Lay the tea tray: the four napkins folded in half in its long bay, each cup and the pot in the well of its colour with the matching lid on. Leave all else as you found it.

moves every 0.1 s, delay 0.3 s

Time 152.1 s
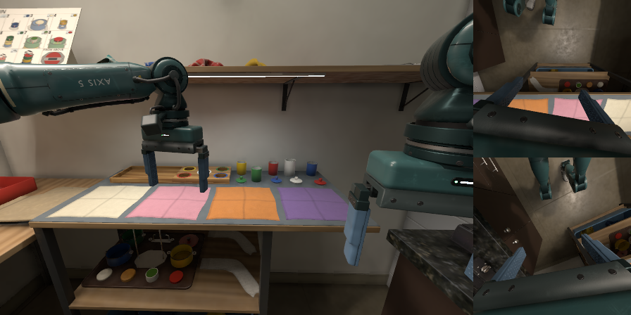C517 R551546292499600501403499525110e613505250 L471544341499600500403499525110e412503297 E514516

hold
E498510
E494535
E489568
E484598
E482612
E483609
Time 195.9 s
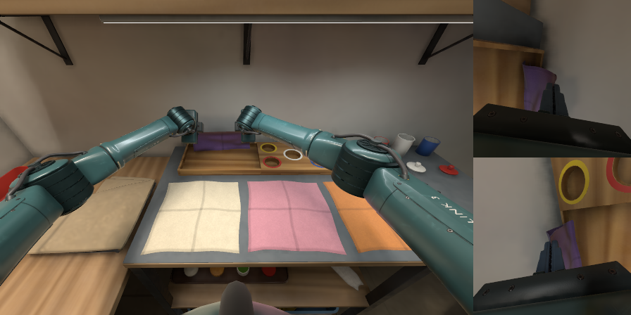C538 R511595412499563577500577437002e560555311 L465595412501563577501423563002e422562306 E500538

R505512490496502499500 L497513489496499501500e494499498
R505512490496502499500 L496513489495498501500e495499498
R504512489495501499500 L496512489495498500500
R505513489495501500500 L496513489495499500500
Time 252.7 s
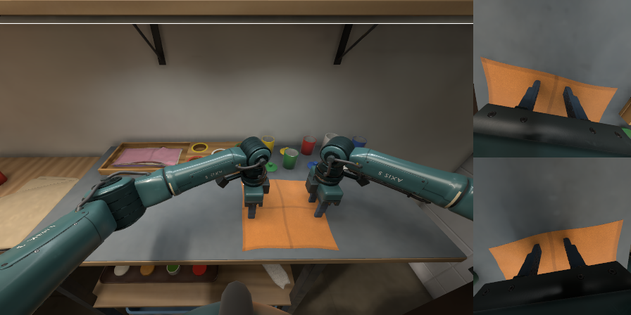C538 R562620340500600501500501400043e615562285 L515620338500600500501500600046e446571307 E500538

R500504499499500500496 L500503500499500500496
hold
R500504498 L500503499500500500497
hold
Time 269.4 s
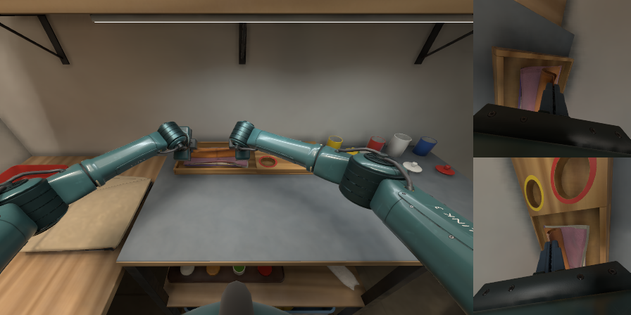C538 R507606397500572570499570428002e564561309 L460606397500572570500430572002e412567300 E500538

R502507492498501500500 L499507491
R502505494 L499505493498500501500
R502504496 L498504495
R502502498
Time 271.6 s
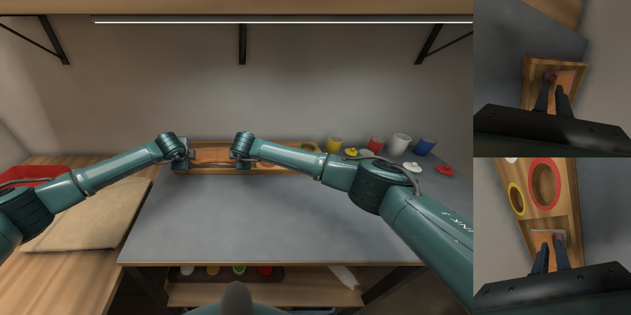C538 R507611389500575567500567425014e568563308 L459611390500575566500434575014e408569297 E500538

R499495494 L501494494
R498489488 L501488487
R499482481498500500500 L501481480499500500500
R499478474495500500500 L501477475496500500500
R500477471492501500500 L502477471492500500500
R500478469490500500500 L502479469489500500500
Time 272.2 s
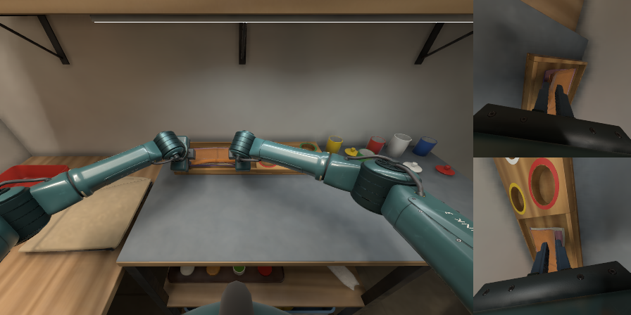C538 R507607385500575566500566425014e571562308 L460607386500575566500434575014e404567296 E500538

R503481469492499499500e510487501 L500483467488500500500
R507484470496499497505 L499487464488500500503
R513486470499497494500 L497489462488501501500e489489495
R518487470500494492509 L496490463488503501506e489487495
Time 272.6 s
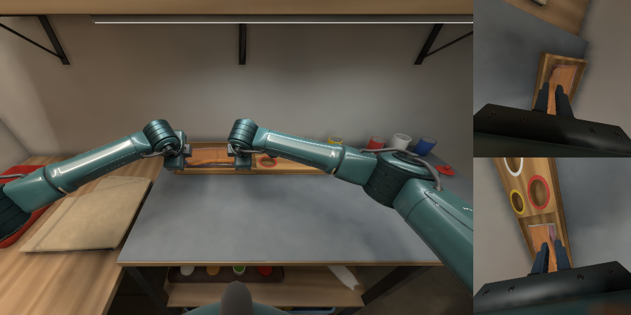C538 R507598372500582557500557418014e576557308 L460598373500582557501443582014e400563295 E500538

R523488473499492490500 L495492465488504501500e490492494
R526489475499491488506 L494493468489505502503e490495493
R529491477499491487500 L493495471490505502500e492495494
R530493480499491486506 L492495473491505501504e490495492
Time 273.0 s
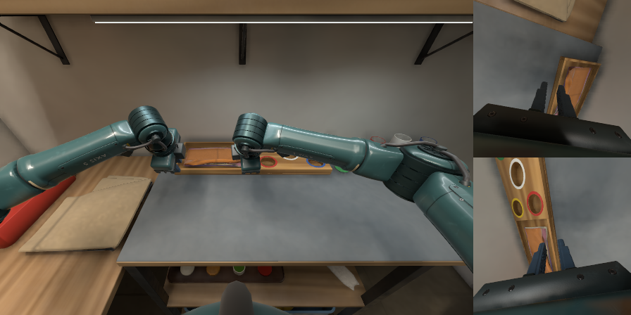C538 R513591359504582556511556418024e584553307 L458593356500591542504458591020e395558292 E500538

R531494483498490486500 L492496476492505501500
R531494485497490486506 L492497478493506502503
R530496486497491486500 L493497480494506501500
R530496487497491485507 L492498482494505501504
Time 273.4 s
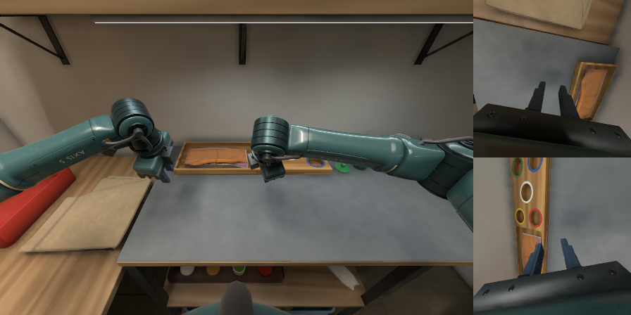C538 R526588349512581557533551421036e594548303 L455590344500596529512471595027e391556289 E500538

R530496489497491485500 L492498483494505501500
R530497490497491486505 L492498484495505501503
R530498491496491486500 L492499485496506501500
R529498491495491486506e516490487 L492500486496506501504
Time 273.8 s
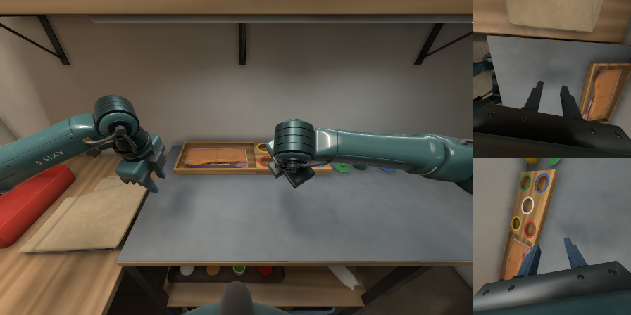C538 R539586343522580556555538425049e603544298 L451589335500598520521480596034e388555285 E500538

R529498492495492486500e514490488 L492499487496505501500
R528498493495492486504e513492488 L492499488496505501500
R524499494496493488500 L493500490497504501500
R519500496496495491500 L495500492497503500503
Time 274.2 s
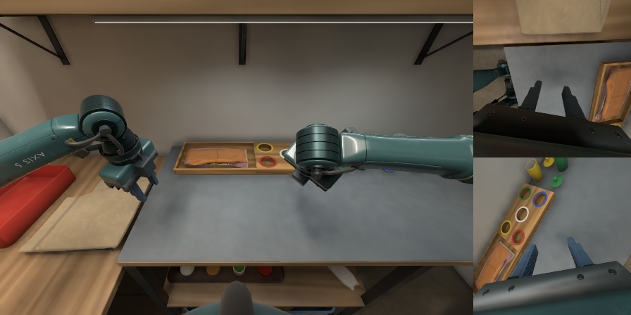C538 R553585339531577556571520433060e610541292 L447589329500599514530486595041e384554282 E500538

R513499497497497493500 L496499495498503500500
R509500498498498495500 L497500496
R505500499
hold
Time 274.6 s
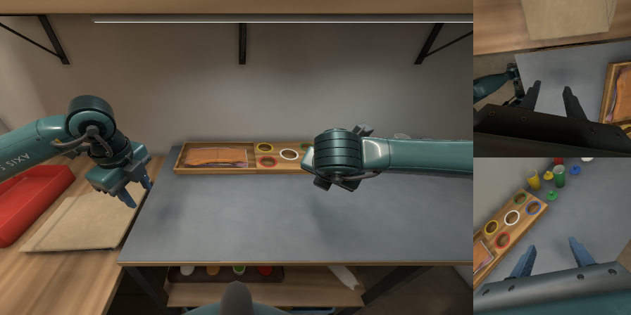C538 R562584337538575554579503439065e614539289 L445589325500600510535491593044e383554279 E500538

hold
hold
L504500506500504500504
L510501512501508501513
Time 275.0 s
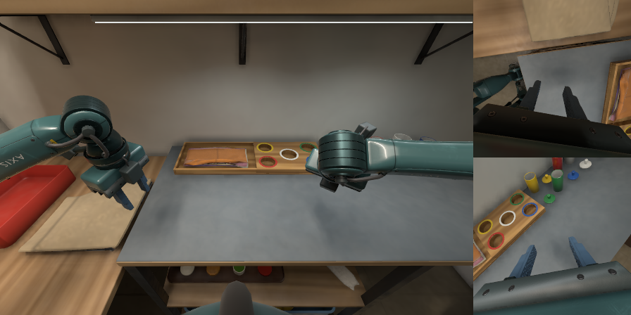C538 R564584337540574554580500440065e615539288 L444589324500600509536491593044e382554279 E500538

L515501519502513502500
L519501524502516502511
L521501527502517502500
L521502527503517502509
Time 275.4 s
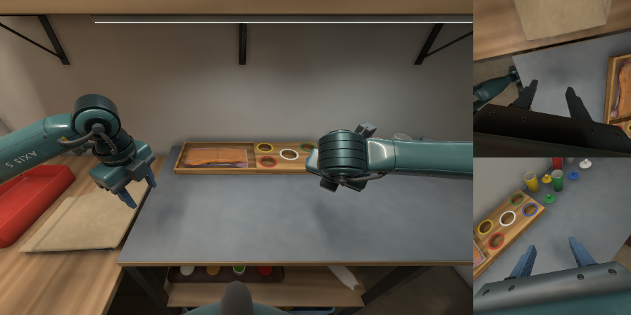C538 R564584337540574554580500440065e615539288 L448589329500599511547491588057e386554284 E500538

L522502527503517502500
L522503528503518502509
L523504529504518502500
L523504529504517502508
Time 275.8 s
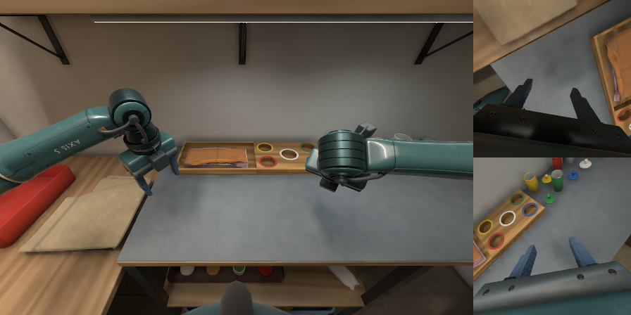C538 R564584337540574554580500440065e615539288 L458589340500599514569490572075e396555293 E500538

L523504529504517503500
L523506530504517503506
L523507531504516503500
L523507531504515503505
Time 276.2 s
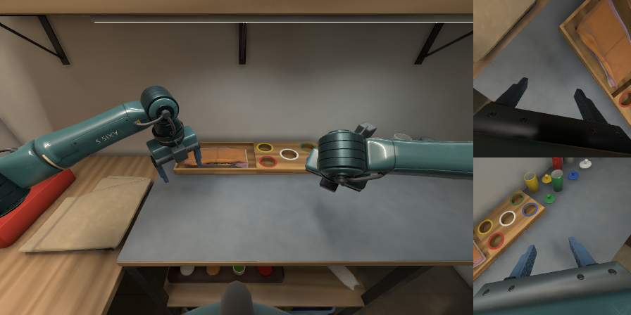C538 R564584337540574554580500440065e615539288 L468591353500598519586490550092e407554301 E500538

L523508530504515503500
L523509530504514503503
L522511530505513503500
L522511530505512503500
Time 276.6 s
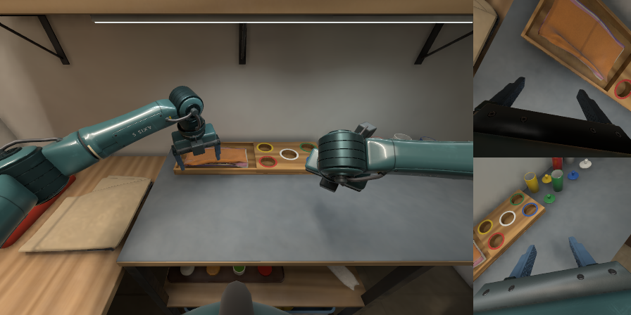C538 R564584337540574554580500440065e615539288 L479594367501597523596493528103e420554307 E500538

L522513530505511503500
L521515529505510503500
L517521524504508503500
L513526519504506502500
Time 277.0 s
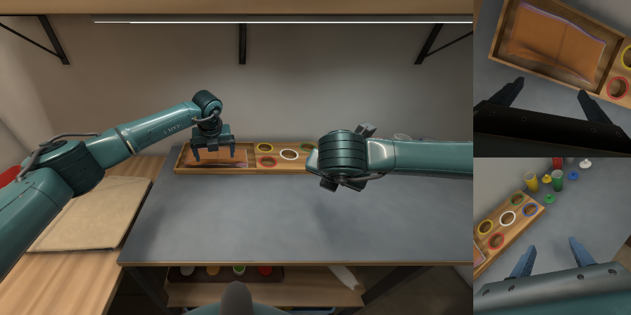C538 R564584337540574554580500440065e615539288 L489599380501596529600497508106e435553311 E500538

L507527511
L502525503501501500500
L500519500
L500513500
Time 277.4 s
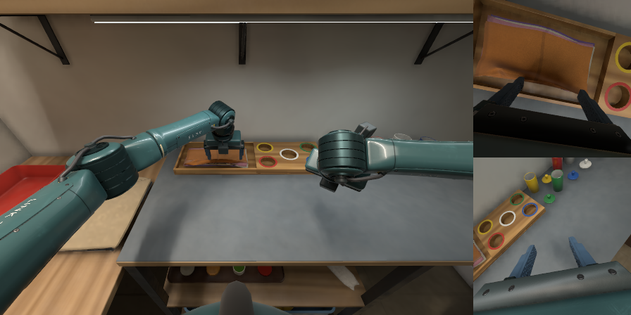C538 R564584337540574554580500440065e615539288 L495610388501594534600500499106e447556311 E500538

L500507500
hold
hold
L500493500
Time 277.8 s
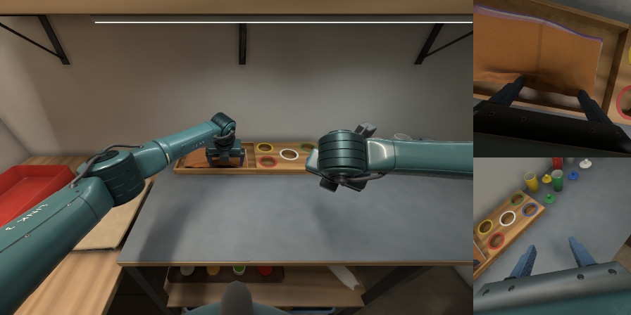C538 R564584337540574554580500440065e615539288 L495616388501594534600500498106e448559310 E500538

L499486501
L495479501
L490476500
L481482500500499500500
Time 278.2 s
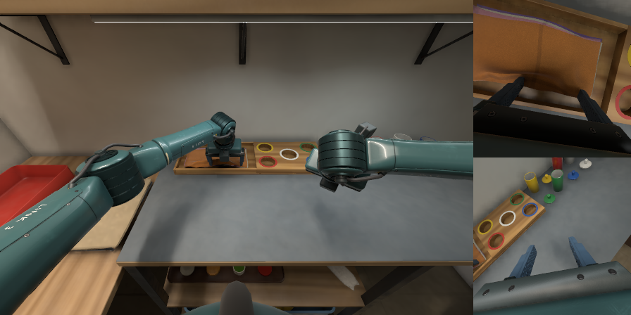C538 R564584337540574554580500440065e615539288 L495613388501594534600500499106e447558311 E500538

L473492499
L468498499
L469499499
L474499498
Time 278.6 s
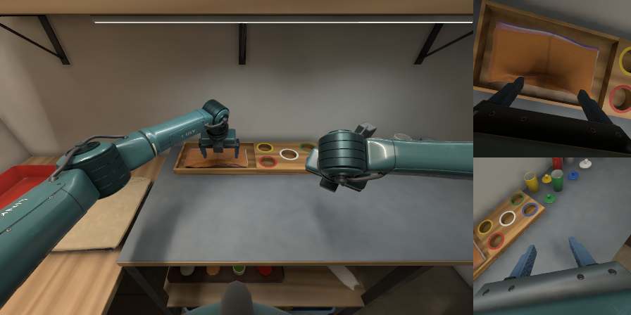C538 R564584337540574554580500440065e615539288 L489605388500594534600500499106e442555311 E500538

L480500499
L485501499
L489500499
L494500500
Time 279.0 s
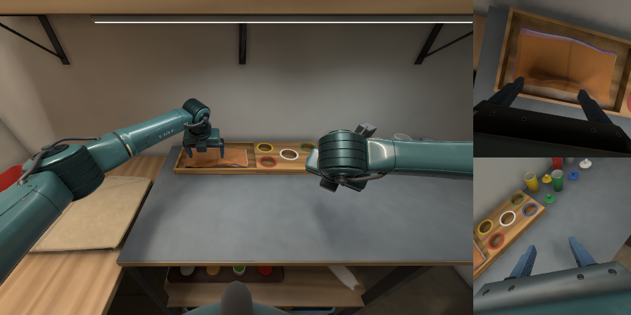C538 R564584337540574554580500440065e615539288 L476605388501594534600500499106e430555310 E500538

hold
hold
hold
L504500501500500499494
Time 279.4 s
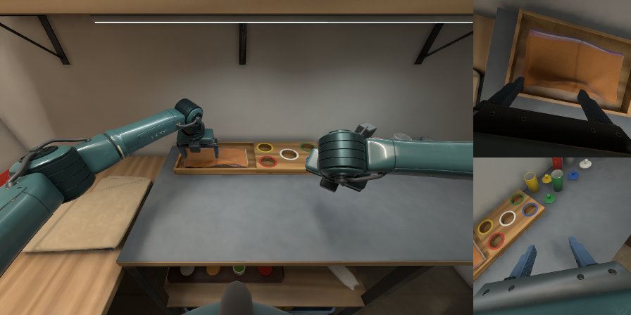C538 R564584337540574554580500440065e615539288 L472605388501594534600500499106e426555309 E500538

L509500502500500499482
L514501503
L516502504500500500486
L516505503
L514509502
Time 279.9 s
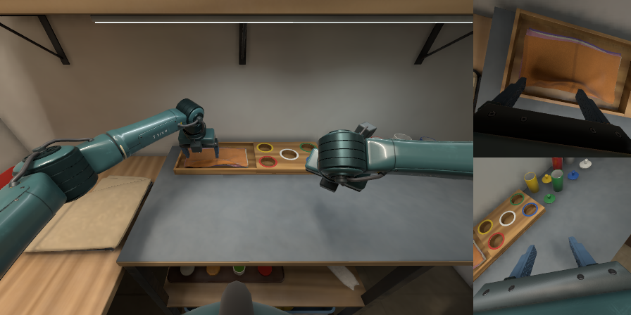C538 R564584337540574554580500440065e615539288 L475605388502594534600499499089e429555310 E500538

L508514501
L503516500
L501515500
L500512499
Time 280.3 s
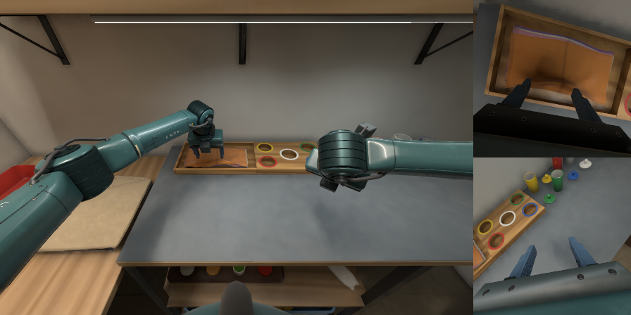C538 R564584337540574554580500440065e615539288 L481608390502594534600499499079e435557310 E500538

L500509499
L500506500
L500503500
hold
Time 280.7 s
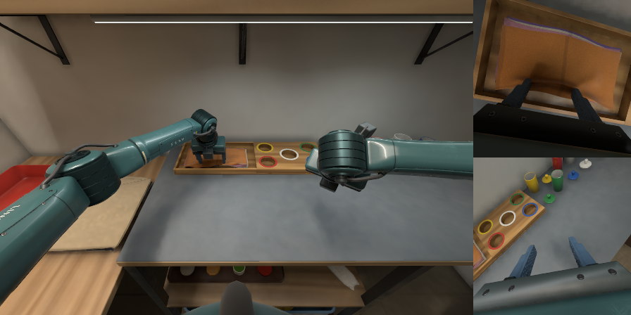C538 R564584337540574554580500440065e615539288 L482614389502594534600499499079e436559310 E500538

hold
L500491500
L499481500
L497470497
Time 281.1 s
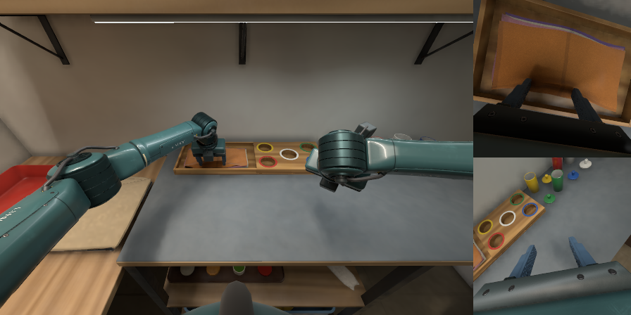C538 R564584337540574554580500440065e615539288 L482615389502594534600499499079e436560310 E500538

L494465492
L488467484499500501500
L484474476498500501500
L481480471497500500500
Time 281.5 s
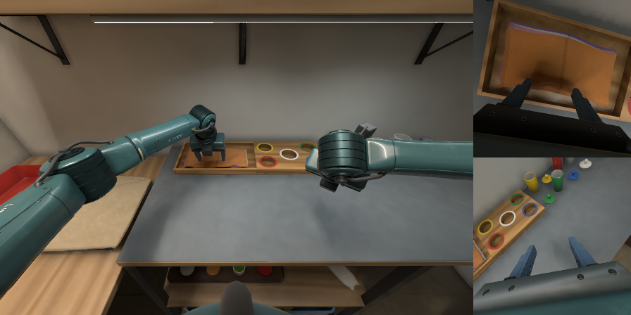C538 R564584337540574554580500440065e615539288 L481605388502594534600499499079e431554310 E500538

L480485467496500500500
L480488465496500500500
L480491464496500500500
L480493464496500500500
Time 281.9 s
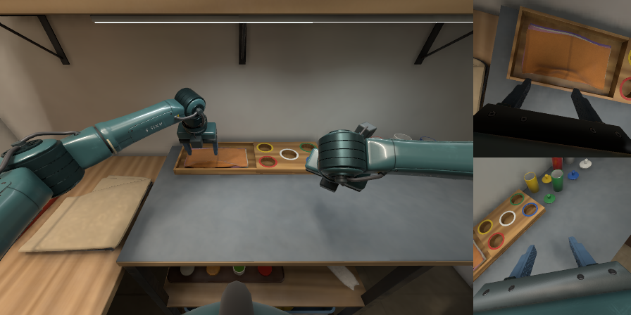C538 R564584337540574554580500440065e615539288 L473595377501595532600500499079e417551306 E500538

L480494464495500500500
L480496464495500500500
L480497463496500500500
L480497463496500500500
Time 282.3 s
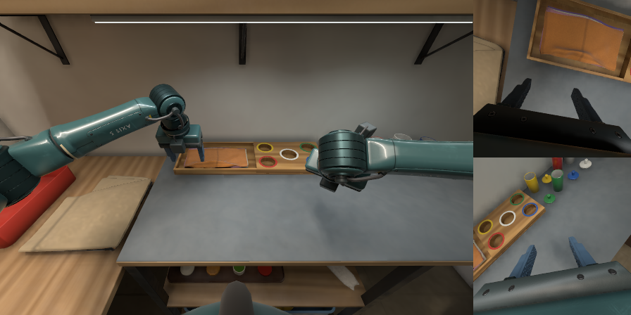C538 R564584337540574554580500440065e615539288 L465591363501596528600500499079e406551301 E500538

L479498463495500500500
L480499463495500500500
L480499464496500500500
L483500469496500500500
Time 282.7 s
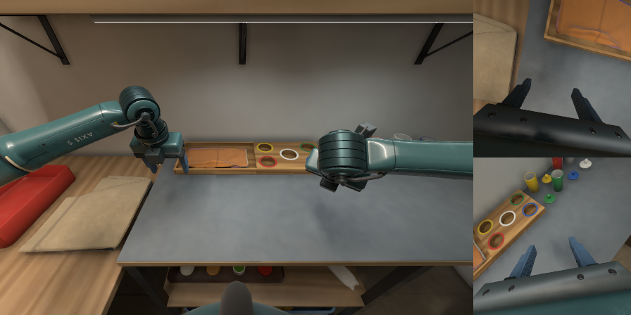C538 R564584337540574554580500440065e615539288 L456589347500597522600500499079e394550293 E500538

L487501475
L491500483497500500500
L494500488
L497500494
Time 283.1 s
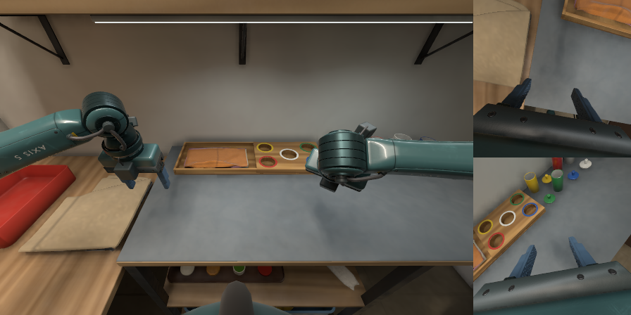C538 R564584337540574554580500440065e615539288 L446589331500599517600500499079e383550281 E500538

L499500498
hold
hold
B500499501
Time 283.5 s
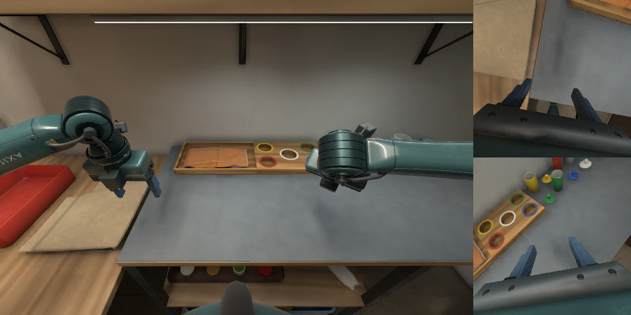C538 R564584337540574554580500440065e615539288 L444588327500599514600500499079e381550279 E500538

B499496505
B497491510
B495487516
B494483521
B493479526
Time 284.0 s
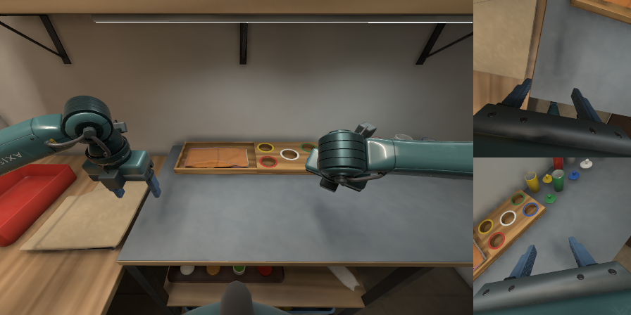C538 R564584337540574554580500440065e615539288 L444589327500599514600500499079e382549278 E500538

B492475530
B491472533
B490469537
B490467540
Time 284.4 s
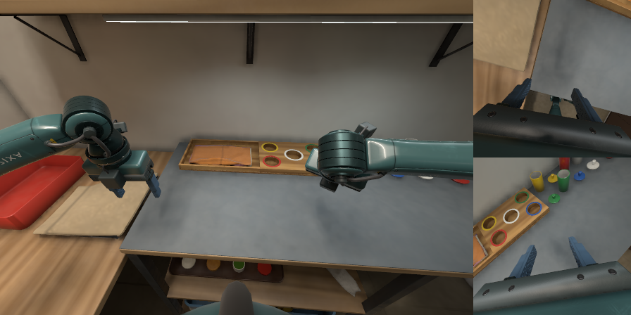C538 R564584337540574554580500440065e615539288 L444589327500599514600500499079e381550279 E500538

B489465543
B488464544
B488463545
B489462545
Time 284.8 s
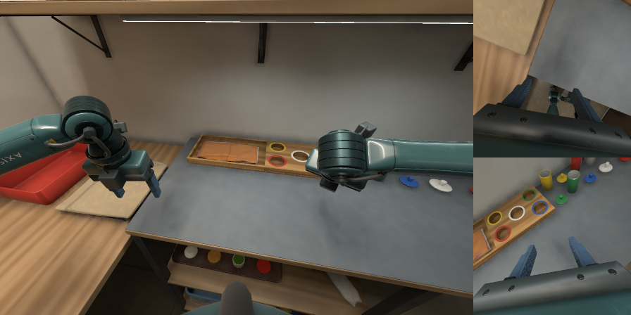C538 R564584337540574554580500440065e615539288 L444588327500599514600500499079e381550279 E500538

B489463545
B489464544
B489465542
B489466540
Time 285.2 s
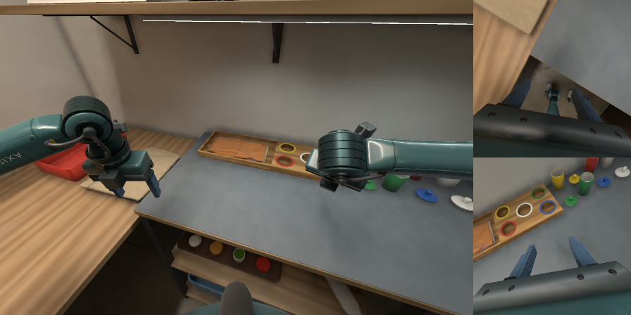C538 R564584337540574554580500440065e615539288 L444588327500599514600500499079e381550278 E500538

B490469538
B491472535
B492475531
B493479526
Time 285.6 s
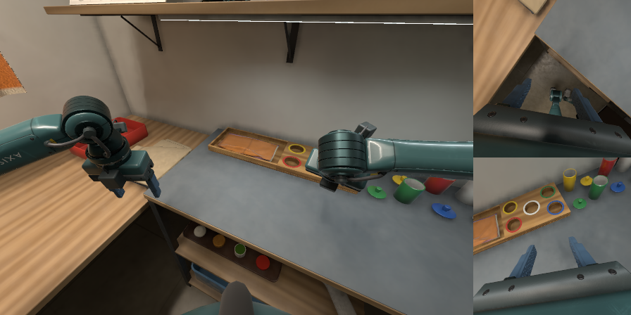C538 R564584337540574554580500440065e614539287 L444588327500599514600500499079e380550281 E500538

B494483521
L499501500 B495487516
B497491511
B499495506
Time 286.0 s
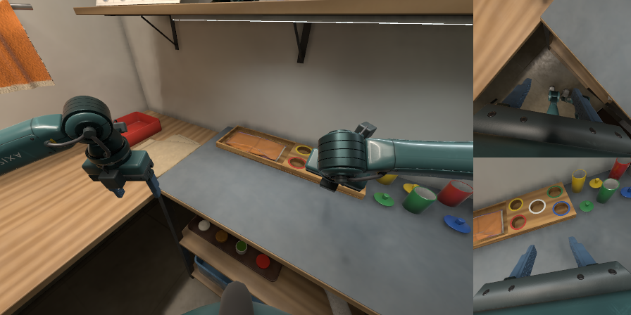C538 R564584337540574554580500440065e615539288 L444588327500599514600500499079e381550279 E500538

hold
hold
hold
hold
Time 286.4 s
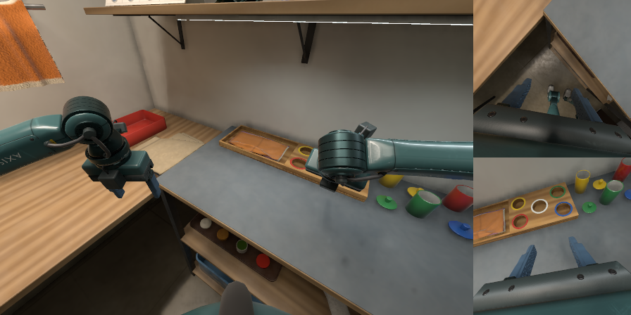C538 R564584337540574554580500440065e615539288 L444589327500599514600500499079e381550278 E500538

hold
E492500
E469499
E436497
E405496
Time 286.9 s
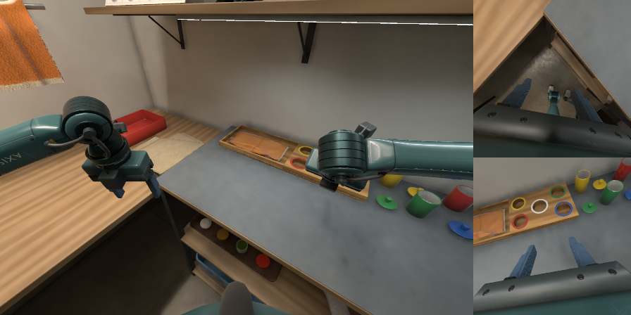C538 R564584337540574554580500440065e615539288 L444589326500599514600500499079e381550278 E500538

E385495
E383494
E399495
E431496
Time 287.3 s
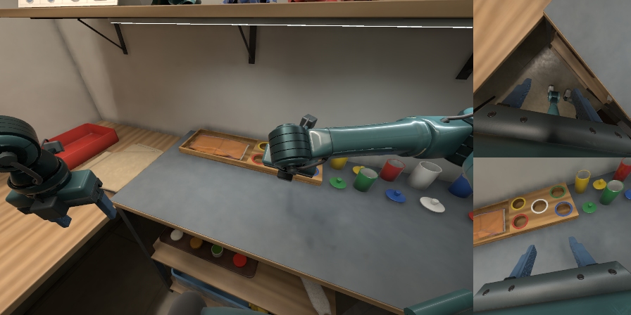C537 R523584351519574565596500472065e587539323 L414589300495599514594500534079e372550233 E480537

hold
hold
hold
hold
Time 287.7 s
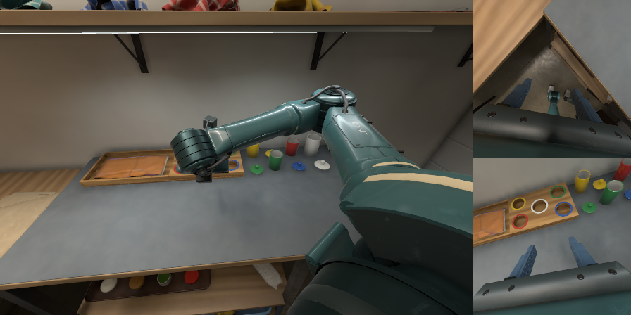C536 R480585351496574567600500506065e550539347 L395589266491599511577500564079e378550189 E460536

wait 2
R502500500
R509500502
R519500504500499500503
R531500507501499500500
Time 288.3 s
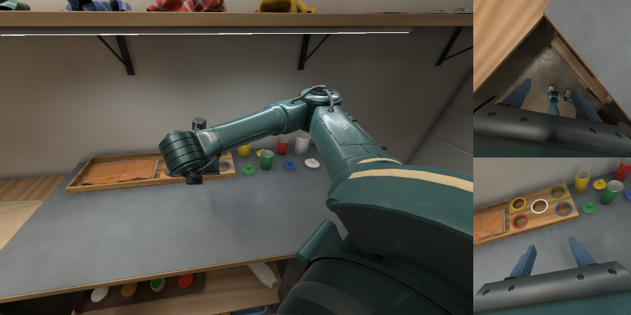C536 R477585350494574567600500509065e547539348 L394589263491599511575500566079e379550185 E458536

R540500510
R543501511501499500500
R543502512
R543502514501499500500
